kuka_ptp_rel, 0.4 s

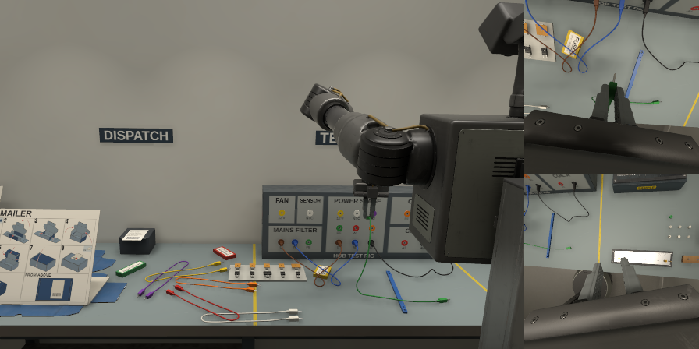R joints 125 76 -101 132 -79 9 130, 435 -395 410, 38 20 -91, 34 -94 -6, 30. L joints 106 20 -120 95 -62 7 163, 574 173 253, 11 -1 -99, -4 -100 1, 11. Torso joints 917. Base. Camera -763 466 683, 97 5 -22, 6 -100 2

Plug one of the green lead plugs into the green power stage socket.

R: PTP_REL {A1 0.06, A2 0.15, A3 0.04, A4 0.06, A5 -0.06, A6 0.06, A7 -0.07}
L: PTP_REL {A1 -10.06, A2 4.33, A3 3.25, A4 -4.39, A5 4.48, A6 -20.66, A7 -5.02}
L: GRIP(0.0)
